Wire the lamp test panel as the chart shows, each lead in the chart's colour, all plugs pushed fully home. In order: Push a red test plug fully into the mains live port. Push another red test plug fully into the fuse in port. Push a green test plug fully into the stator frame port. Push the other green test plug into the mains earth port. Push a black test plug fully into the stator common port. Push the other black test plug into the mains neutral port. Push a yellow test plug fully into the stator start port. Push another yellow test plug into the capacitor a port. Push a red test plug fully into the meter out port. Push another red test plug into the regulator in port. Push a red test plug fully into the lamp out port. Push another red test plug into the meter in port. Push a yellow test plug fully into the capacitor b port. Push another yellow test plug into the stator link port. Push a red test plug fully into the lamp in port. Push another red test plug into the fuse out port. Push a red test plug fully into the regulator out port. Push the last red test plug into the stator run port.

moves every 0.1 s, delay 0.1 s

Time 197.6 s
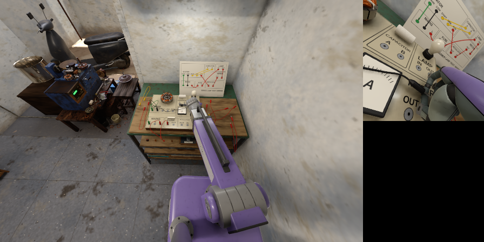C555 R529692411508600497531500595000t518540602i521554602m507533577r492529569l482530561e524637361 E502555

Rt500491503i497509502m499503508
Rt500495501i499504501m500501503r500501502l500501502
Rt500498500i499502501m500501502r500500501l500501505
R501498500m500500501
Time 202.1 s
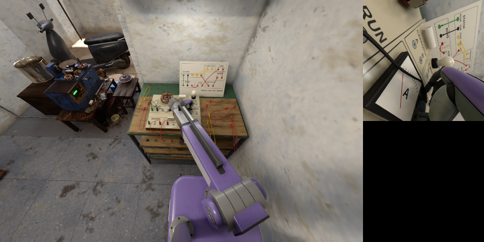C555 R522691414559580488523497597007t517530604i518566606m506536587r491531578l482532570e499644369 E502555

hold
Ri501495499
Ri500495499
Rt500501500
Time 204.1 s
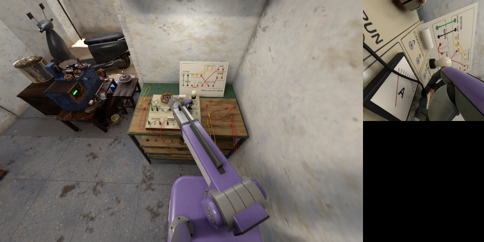C555 R522688413559580490522496598000t518537604i519559604m507531572r492528566l483531557e499643368 E502555

R483469490500492514500m500501498r500500497
R472473484497488519500t500502498
R464482481494486523500t500504497i501494497
R461490481491485525500t500505496i501493496
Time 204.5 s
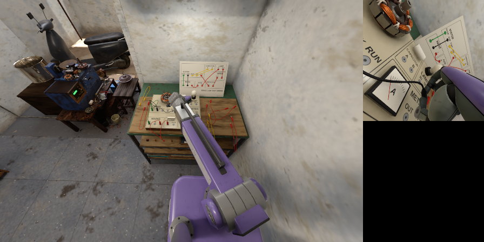C555 R515679411545589495513499599000t518537603i519559604m507532570r492528565l483531556e502630362 E502555

R461494481490485525500t500506496i501491495
R462496481489485525500t501508495i502490494
R463496482489485525500t501509494
R464497482489485525500i502489494
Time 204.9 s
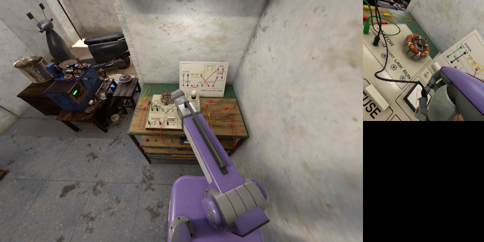C555 R496676402512599488487514598000t518537603i519558603m507532570r492528564l483531556e506622358 E502555

R464497482489485525500t501512493i502487493
R464498483488485525500
R464498483488484525500
R463498482488483524500
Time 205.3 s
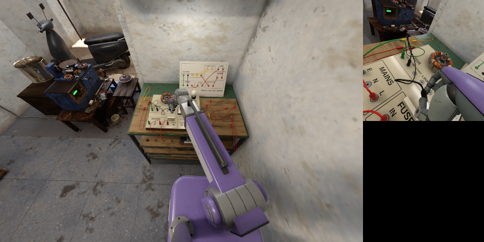C555 R480675395484595472462520590000t518537604i519558604m507532570r492528564l483531556e510621360 E502555

R462497482489483524500
R462498482489483523500
R468505484488485520500
R476512488489487515500
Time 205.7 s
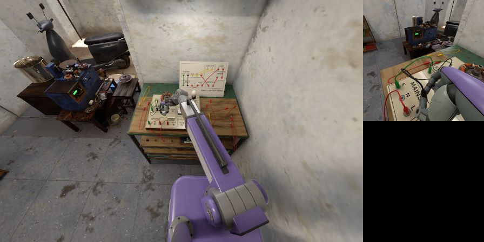C555 R464674387466581453436516575000t518537604i519558604m507532570r492528564l483531556e510627366 E502555

R487516494491492510500
R496516498493496505500
R501511499
Rt501508495i502491495
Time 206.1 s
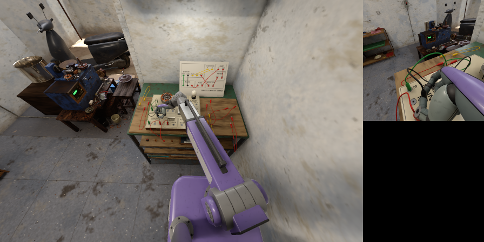C555 R459680384462571441427517567000t518537604i519558604m507532570r492528564l483531556e508637373 E502555

Rt500505497i501494497
hold
hold
hold
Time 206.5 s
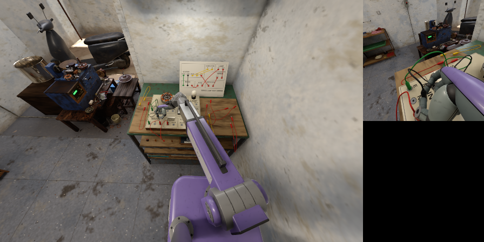C555 R459680384462571441427517567000t518537604i520558604m507532570r492528564l483531556e508638373 E502555

R494501494502500501500
R488503488503500502500
R485505484504500502500
R486506485505500502500
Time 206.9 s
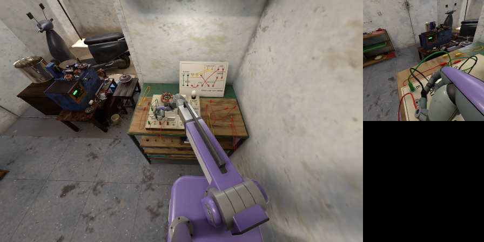C555 R455681381461572442427514567000t518537604i519558604m507532570r492528564l483531556e506639371 E502555

R489507489
R492507492502500501500t501506496i501492495
R496507495t502508496i502491494
R498506497501500501500t502509495i502490493
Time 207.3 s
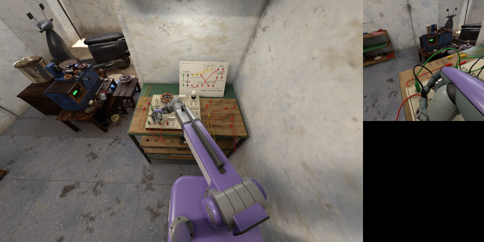C555 R451684378460574445427510567000t517537604i519558604m507532570r492528564l483531556e503642366 E502555

R500505499t501510494i502489493
R501503500t501512493i501488492
R501502500t501513492i502487491
R501501499t501509495i502490495
